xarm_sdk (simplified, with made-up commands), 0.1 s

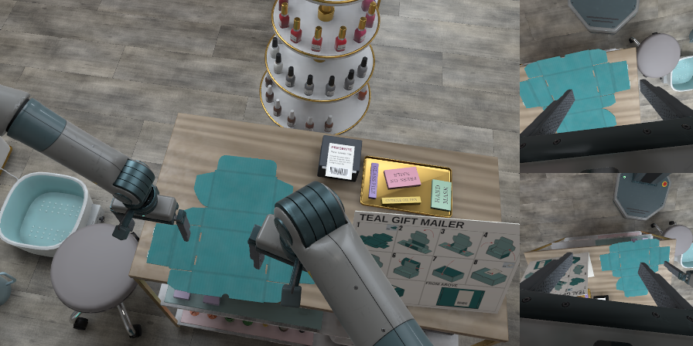R 422 -309 532, 0 0 -100, 0 100 0, 128. L 476 51 252, 0 0 -100, -22 98 0, 128. Base. Camera 192 -352 1339, 42 20 -88, 40 -92 -1
right.set_servo_cartesian([421.7, -309.5, 532.2, 179.9, -0.1, -180.0])
right.set_gripper_position(850)
left.set_servo_cartesian([475.5, 50.9, 251.8, 180.0, 0.3, -167.2])
left.set_gripper_position(850)
base.move(0.0, 0.0, 0.0)

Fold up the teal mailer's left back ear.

right.set_servo_cartesian([421.8, -309.4, 532.2, 179.9, -0.1, -180.0])
left.set_servo_cartesian([454.3, 59.1, 190.3, 179.9, 0.2, -165.0])
base.move(0.0, 0.1, 0.0)
